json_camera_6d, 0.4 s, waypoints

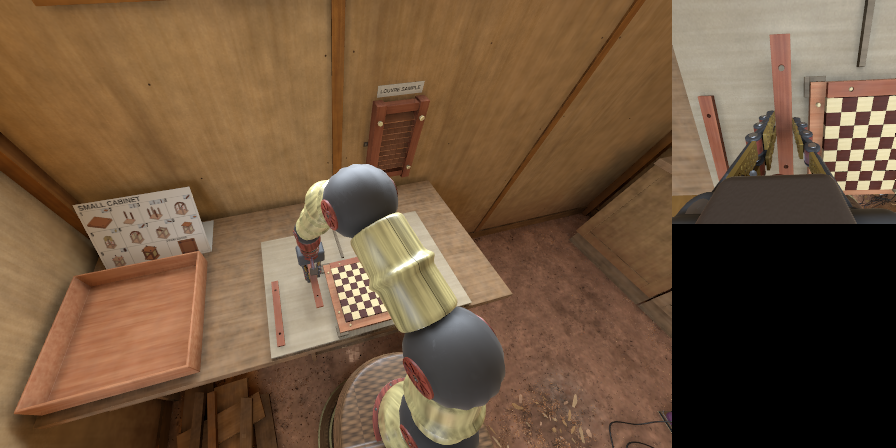R -90 195 980, -1 63 78, 97 -19 17, 26. Base. Camera 969, 0 -63 -77
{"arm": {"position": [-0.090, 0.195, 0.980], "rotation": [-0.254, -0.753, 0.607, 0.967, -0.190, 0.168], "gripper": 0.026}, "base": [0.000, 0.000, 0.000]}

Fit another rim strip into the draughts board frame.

{"arm": {"position": [-0.020, 0.231, 0.961], "rotation": [-0.254, -0.748, 0.614, 0.967, -0.196, 0.161], "gripper": 0.017}, "base": [0.000, -0.001, 0.000]}
